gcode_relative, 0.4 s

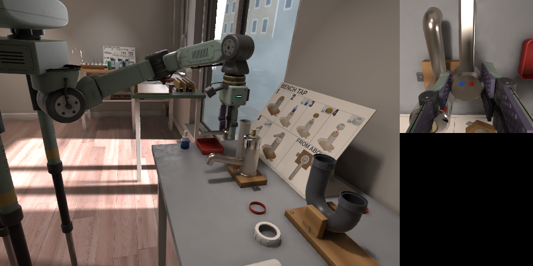R 738 -91 145, 1 0 -100, -16 99 0, 36. Base. Camera 546 -754 402, 14 92 -37, 99 -13 7

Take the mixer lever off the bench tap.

G91 G1 X-51.5 Y31.2 Z-81.2 A0.0 B0.0 C0.0 S1.3
